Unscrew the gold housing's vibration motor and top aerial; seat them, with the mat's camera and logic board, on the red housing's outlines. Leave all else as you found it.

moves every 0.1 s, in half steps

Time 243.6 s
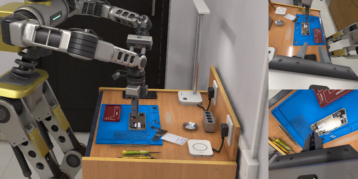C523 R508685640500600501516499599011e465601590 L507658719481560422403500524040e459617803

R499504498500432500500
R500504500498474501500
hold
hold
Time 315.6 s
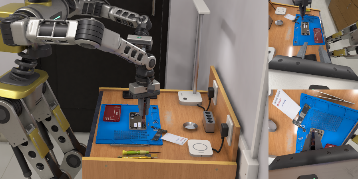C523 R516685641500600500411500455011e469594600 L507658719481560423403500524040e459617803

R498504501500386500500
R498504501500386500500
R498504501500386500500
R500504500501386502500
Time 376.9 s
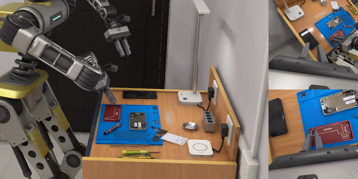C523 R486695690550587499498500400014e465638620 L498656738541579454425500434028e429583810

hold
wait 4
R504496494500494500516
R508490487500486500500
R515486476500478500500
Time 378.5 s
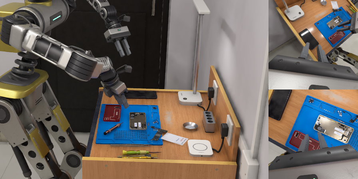C523 R498690672536589528564498423030e462617590 L498657738541579454425500434028e429583810

R526500452498448501500
R526500452498448501500
R525502452497448503500
R525502452497448503500
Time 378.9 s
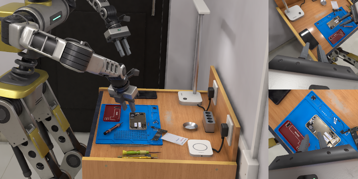C523 R504690661522590538588499452030e460608584 L498657738541579454425500434028e429583810

R523502455499450503500
R521506460501454502500
R518510463498458501500
R519514460498464501500
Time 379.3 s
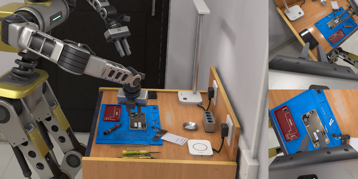C523 R508691652508590542599500483030e458610582 L498657738541579454425500434028e429583810

R522516457498472501500
R518518463500478500500
R513514475500484500500
R506508487498492501500
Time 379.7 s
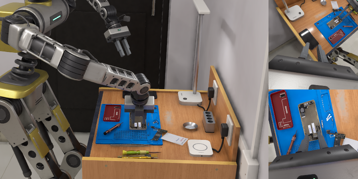C523 R512695644500590543600500500030e458615583 L498657738541579454425500434028e429583810

hold
hold
hold
hold
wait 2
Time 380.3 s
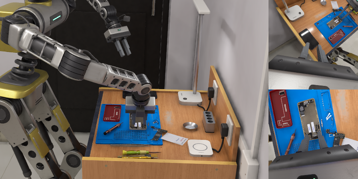C523 R512695644499591542600500501030e458615584 L498657738541579454425500434028e429583810

R501508502
R501516502501500497500
R501518502
R500514500
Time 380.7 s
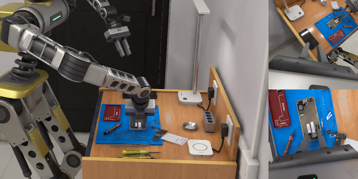C523 R513698644500590543600499501030e458617584 L498657738541579454425500434028e429583810

R500512500
R500510500
hold
R500500500
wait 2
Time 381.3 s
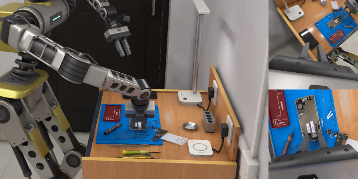C523 R513699644500590543600499501030e458618585 L498657738541579454425500434028e429583810

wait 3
R500502500
hold
hold
R499500498
hold
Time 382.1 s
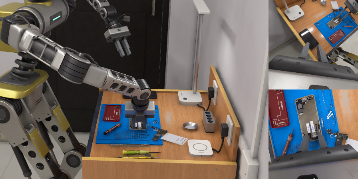C523 R512700644500590543600499501030e458618585 L498657738541579454425500434028e429583810

hold
R500502500
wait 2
R500500500500500500497
hold
R500500500499500498497
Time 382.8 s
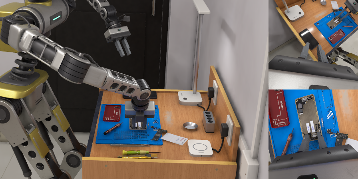C523 R512700644500590543600499501028e458618585 L498657738541579454425500434028e429583810

hold
hold
R500502500500500500496
R500502500500500500509
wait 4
R500498500
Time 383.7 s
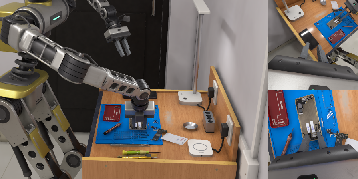C523 R513700644501590543600498501027e458618584 L498657738541579454425500434028e429583810

R500494500
R500488500
R500482500
R500480500
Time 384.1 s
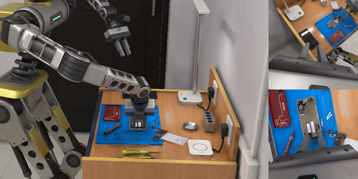C523 R512697643501591542600498501027e458616584 L498657738541579454425500434028e429583810

R500482500
R501488502
hold
hold
R500500500
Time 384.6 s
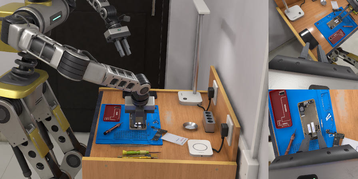C523 R512695644501591543600498501027e458615583 L498657738541579454425500434028e429583810

hold
hold
R493496504496500501500
R483492512494500500500e507478502
R471488522489500499500
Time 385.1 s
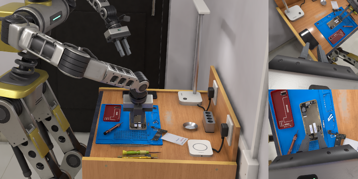C523 R510694645501592539600498501027e458613583 L498656738541579454425500434028e429583810

R459488530484500501500
R445494537473502502500
R436498542466502500500
R434504544464502499500
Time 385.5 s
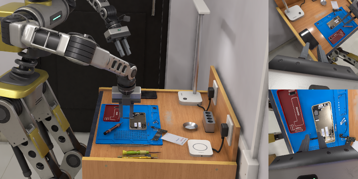C523 R498692654501598520600499501027e463604588 L498657738541579454425500434028e430583810

R438510541466504500500
R448516534475504500500
R459518528485502500500
R469520521492502501500
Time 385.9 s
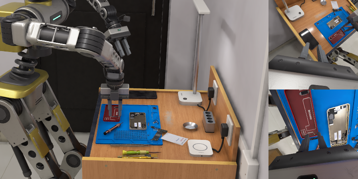C523 R488695660502600504600498499027e470601600 L498657738541579454425500434028e430583810

R480518515
R490510507498500501500
hold
hold
hold
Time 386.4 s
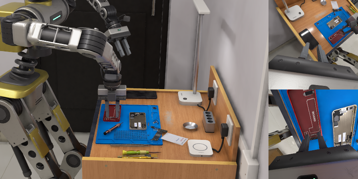C523 R485698662501600502600499499027e471603602 L498657738541579454425500434028e430583810

hold
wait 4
R501506502
R501510502
R500512500
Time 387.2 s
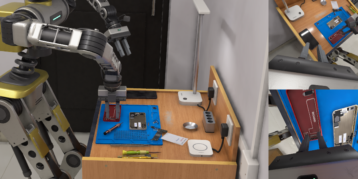C523 R486699662501600502600499499027e471603603 L498657738541579454425500434028e430583810

R501510497
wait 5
R500500500
hold
hold
R500502500
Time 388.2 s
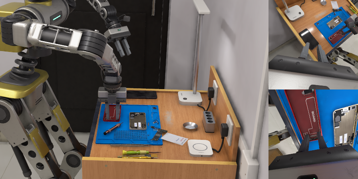C523 R486700662501600502600499499027e471604603 L498657738541579454425500434028e430583810

R500504500
R500504500
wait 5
R500502500500500500510
R500502500500500500503
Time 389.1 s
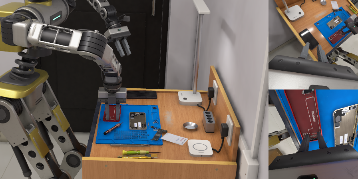C523 R486701662501600502600499499029e471605603 L498657738541579454425500434028e430583810

hold
R500502500
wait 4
R500500500
R500496500
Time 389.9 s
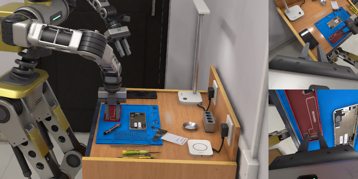C523 R486701662501600502600499499031e471605603 L498657738541579454425500434028e430583810

R500494500
R500494500502500499469
R501494496511502501500e490496476
R501496489520502502500
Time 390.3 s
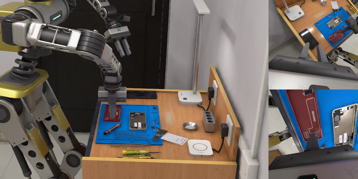C523 R486699661501600507600499498000e470604601 L498656738541579454425500434028e430582810

R499500490515500501500
hold
R501502502
hold
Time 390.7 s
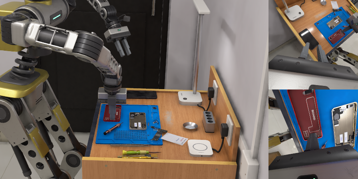C523 R486699660501599512600500498000e468604596 L498657738541579454425500434028e430582810

hold
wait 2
R499502498
R499504498
R500506500
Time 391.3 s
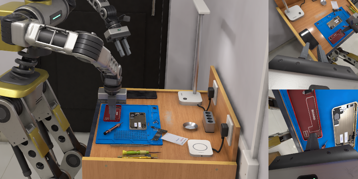C523 R486700660501599512600500498000e468605596 L498657738541579454425500434028e430582810

R500506500
R500506500
R498508501
R498510501
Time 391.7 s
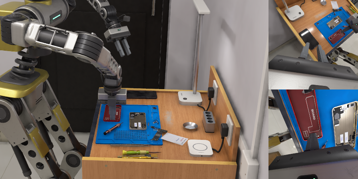C523 R486700660501599512600499498000e468605597 L498657738541579454425500434028e430582810

hold
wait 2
R498500501
R499492498
R499486492
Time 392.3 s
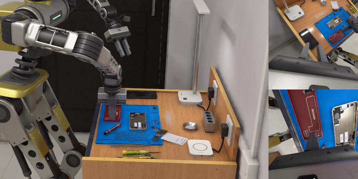C523 R486699660501599512600500498000e468605596 L498657738540579454425500434028e430582810

R500482481502500499514
R500484475
R500490475
R500496485
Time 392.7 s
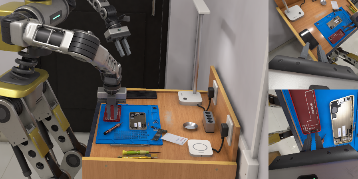C523 R486696655501599513600499498014e465602592 L498657738541579454425500434028e430582810

hold
hold
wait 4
R506494504500506500500
R514490512504514499500
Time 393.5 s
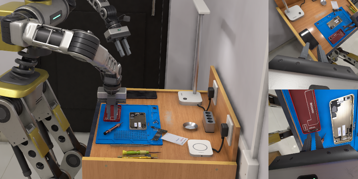C523 R486696655501599513600500497014e465602591 L498657738541579454425500434028e430582810

R526484523505522496500e510492511
R536482533506530494500
R542482539508540491500
R544486540511546490500
